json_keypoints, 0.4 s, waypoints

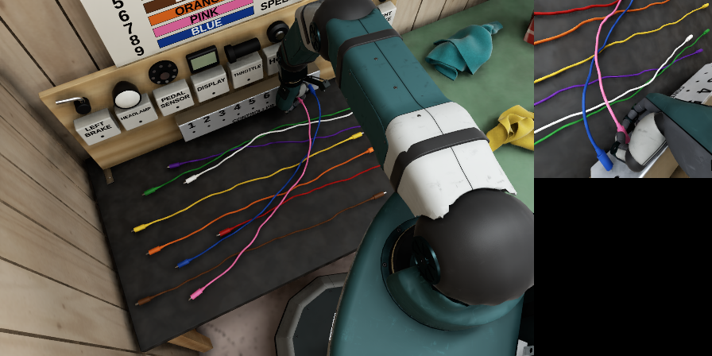R 410 -494 57, -21 -64 -74, 46 61 -65, 1, tips 19 35 106, 19 57 108, 7 46 63. Base. Camera 188 181 990, 21 -39 -90, -92 -39 -4
{"arm": {"points": [435.0, -417.4, 146.6, 405.4, -499.9, 64.0, 415.1, -487.3, 50.6], "thumb": [18.7, 35.4, 106.2], "index": [19.1, 56.7, 107.6], "middle": [6.7, 45.7, 62.5]}, "base": [0.0, 0.0, 0.000]}

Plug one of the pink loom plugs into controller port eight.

{"arm": {"points": [432.3, -415.6, 148.0, 403.4, -498.5, 65.6, 412.8, -486.5, 52.6], "thumb": [19.0, 52.0, 97.4], "index": [22.6, 38.5, 93.4], "middle": [6.7, 45.6, 62.6]}, "base": [0.3, 0.0, 0.000]}
